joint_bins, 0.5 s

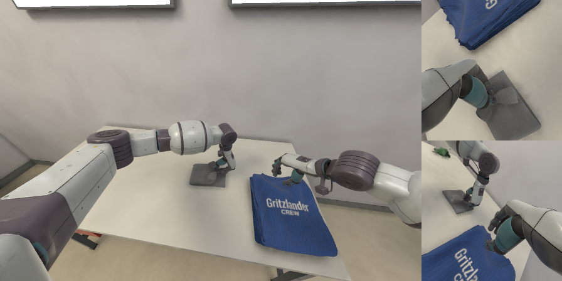R joints 64 75 -62 130 54 -44 28, 563 -239 1003, 12 8 -99, 82 55 14, 27, tips 21 34 153, 30 82 155, 6 82 155. L joints 86 25 -89 87 73 -80 -26, 668 42 864, -1 57 -82, -2 82 57, 0, tips 18 -45 153, 26 -66 154, 7 -65 154. Torso joints 525. Base. Head 8 40. Camera 166 11 1510, 76 11 -64, 14 -99 0

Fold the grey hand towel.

128 129 128 127 131 130 125 59 128 128 128 128 128 128 128 128 128 128 127 128 127 128 127 128 0 128 128 128 128 128 128 128 128 128 128 128 128 128 128 128
